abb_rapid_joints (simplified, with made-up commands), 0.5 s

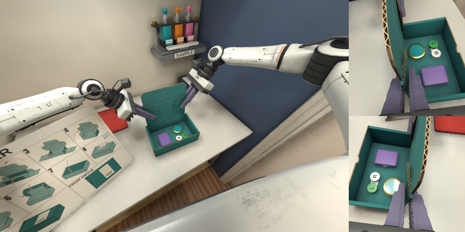R joints 98 44 -113 73 136 -66 98, 539 -187 148, -5 56 -83, 99 12 1, 8. L joints 83 29 -93 86 -74 49 -36, 521 -32 138, 7 -64 -77, -99 -10 0, 8. Torso joints 384. Base. Head -17 49. Camera 144 -23 551, 63 -20 -75, -30 -95 0
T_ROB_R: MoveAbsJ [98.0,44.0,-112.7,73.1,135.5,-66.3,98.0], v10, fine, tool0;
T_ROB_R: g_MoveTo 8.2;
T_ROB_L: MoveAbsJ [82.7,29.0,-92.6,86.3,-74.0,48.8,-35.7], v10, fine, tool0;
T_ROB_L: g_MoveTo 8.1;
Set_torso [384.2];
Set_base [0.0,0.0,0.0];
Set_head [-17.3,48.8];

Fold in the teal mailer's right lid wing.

T_ROB_R: MoveAbsJ [94.3,42.7,-111.4,68.8,141.7,-66.7,92.5], v40, fine, tool0;
T_ROB_R: g_MoveTo 3.2;
T_ROB_L: MoveAbsJ [83.1,28.9,-92.6,86.1,-74.2,48.5,-34.5], v10, fine, tool0;
T_ROB_L: g_MoveTo 0.1;
Set_torso [379.8];
Set_base [-0.1,0.0,0.0];
Set_head [-17.2,48.7];
